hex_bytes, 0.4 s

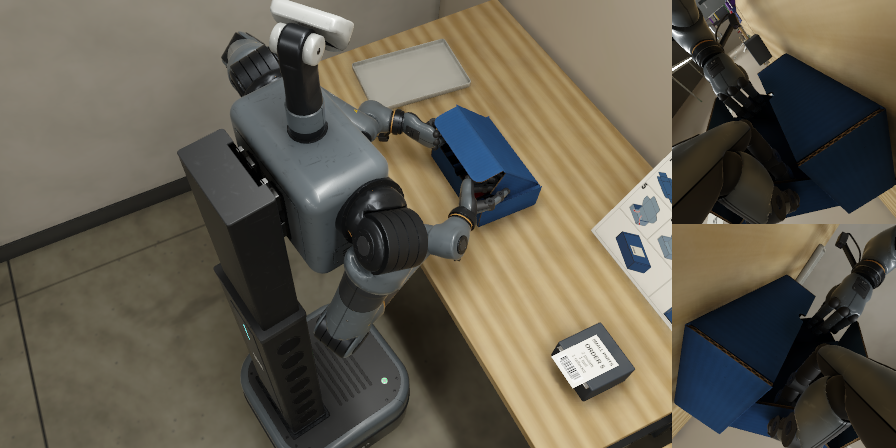R 335 1302 931, 93 5 37, -37 0 93, 0, tips 17 30 123, 23 46 123, 6 46 124, -13 55 120. L 248 1303 1122, 91 6 40, -41 3 91, 0, tips 17 -33 123, 24 -47 124, 6 -49 123, -14 -43 57. Base. Camera 2219, -4 84 54, 100 5 0

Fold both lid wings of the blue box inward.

800800800800800800F0D8057A280B80785880C8008428077FF83D800800800800800800800FFF7EE8057F8800800800800800800800800800800800800
